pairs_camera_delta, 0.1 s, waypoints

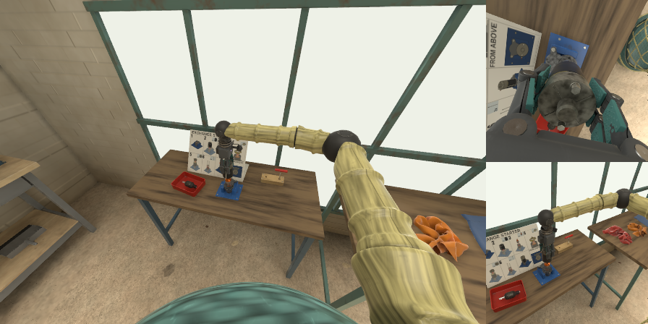R -88 27 907, 1 77 64, -23 63 -75, 60. Camera 823, 0 -76 -65

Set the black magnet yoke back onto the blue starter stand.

position x=+0 y=+21 z=+18 rotation rx=+0.2 ry=-0.2 rz=+0.1 grip=-10
